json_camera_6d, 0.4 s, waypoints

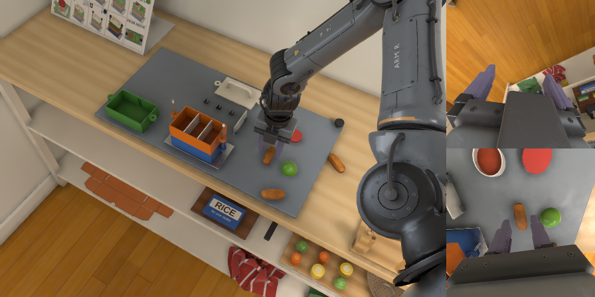R 128 -2 1085, -3 57 82, 91 35 -21, 38. L -39 534 728, -2 57 82, -32 -78 53, 94. Base. Camera 1794, 2 -57 -82
{"right": {"position": [0.128, -0.002, 1.085], "rotation": [0.405, -0.744, 0.532, 0.914, 0.347, -0.210], "gripper": 0.038}, "left": {"position": [-0.039, 0.534, 0.728], "rotation": [-0.948, 0.248, -0.200, -0.317, -0.783, 0.534], "gripper": 0.094}, "base": [0.000, 0.000, 0.000]}

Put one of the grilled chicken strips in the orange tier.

{"right": {"position": [0.128, 0.011, 1.103], "rotation": [0.404, -0.744, 0.532, 0.914, 0.347, -0.209], "gripper": 0.038}, "left": {"position": [-0.039, 0.534, 0.727], "rotation": [-0.948, 0.248, -0.200, -0.318, -0.783, 0.534], "gripper": 0.094}, "base": [0.000, 0.000, 0.000]}
